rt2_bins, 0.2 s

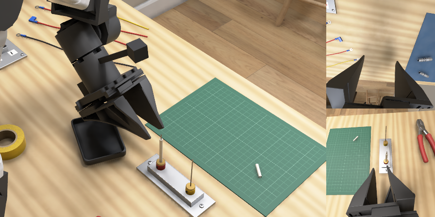R 356 -304 68, 10 -70 -71, -97 -22 9, 29. L 397 294 106, -7 -1 -100, 1 100 -1, 75. Camera 2 -760 664, 46 55 -69, 78 -63 1

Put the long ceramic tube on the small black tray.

0 128 128 128 128 128 128 156 128 128 128 128 128 128 0
